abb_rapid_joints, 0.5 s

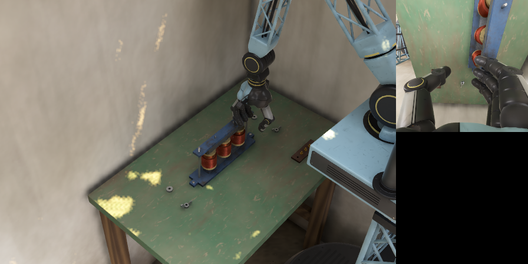R joints -9 37 0 133 0 10 6, 509 70 989, -1 0 -100, 100 7 -1, 51, tips 0 -38 176, 30 36 178, 0 36 178, -30 36 178. Torso joints 699. Camera -345 1143 2269, 52 -49 -70, -69 -72 -1
MoveAbsJ [-9.0,36.9,-0.1,133.2,-0.4,10.2,5.5], vmax, fine, tool0;
g_MoveTo 50.7;
Set_thumb [0.0,-38.0,175.8];
Set_index [30.3,35.9,177.9];
Set_middle [0.0,36.0,178.1];
Set_ring [-30.3,35.8,178.3];
Set_torso [698.9];

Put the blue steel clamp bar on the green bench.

MoveAbsJ [-17.2,39.3,-0.8,122.8,1.7,18.2,11.1], vmax, fine, tool0;
g_MoveTo 51.1;
Set_thumb [0.0,-37.7,175.7];
Set_index [30.3,36.0,177.8];
Set_ring [-30.3,36.0,178.3];
